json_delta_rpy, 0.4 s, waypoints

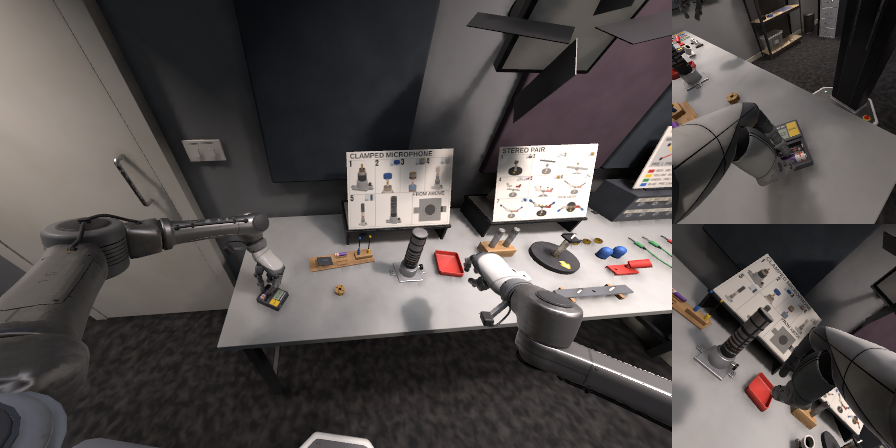R 563 -328 182, 48 -9 -88, 86 23 45, 7, tips 16 34 135, 17 66 135, 6 47 81, -11 44 72. L 543 291 36, -27 23 -93, 21 96 17, 0, tips 16 -37 133, 18 -60 135, 7 -47 75, -11 -44 67. Base. Camera 139 8 707, 75 8 -66, 11 -99 0

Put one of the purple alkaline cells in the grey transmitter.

{"right": {"position": {"x": -0.2, "y": 0.2, "z": 0.4}, "thumb": {"thumb_x": 0.2, "thumb_y": 0.1, "thumb_z": 0.0}, "index": {"index_x": -0.4, "index_y": 0.9, "index_z": 0.1}, "middle": {"middle_x": 0.1, "middle_y": -0.4, "middle_z": -0.1}, "ring": {"ring_x": -0.3, "ring_y": 0.1, "ring_z": -0.7}}, "left": {"position": {"x": -3.1, "y": 4.4, "z": 9.9}, "rotation": {"roll": -10.1, "pitch": -12.4, "yaw": -0.4}, "grip": 0.08, "thumb": {"thumb_x": -1.0, "thumb_y": 3.6, "thumb_z": 0.6}, "index": {"index_x": -2.1, "index_y": -9.4, "index_z": 1.4}, "middle": {"middle_x": 0.0, "middle_y": 0.3, "middle_z": 4.6}, "ring": {"ring_x": 0.0, "ring_y": 0.0, "ring_z": 5.0}}, "base": {"forward": 0.2, "left": -0.1, "turn_left": 0.0}}
